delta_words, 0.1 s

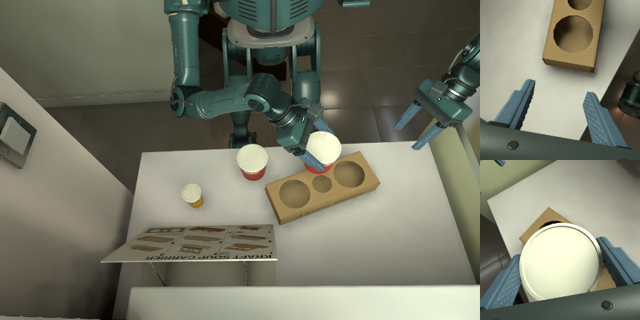R 139 626 362, 65 72 -24, -35 0 -94, 85. L 348 644 401, -43 86 -29, -32 15 94, 59. Base. Camera 802, -8 88 48, 100 9 0

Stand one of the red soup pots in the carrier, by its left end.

R right 53 near 6 ccw 1 close 5 L right 0 tipaway 0 B500500500
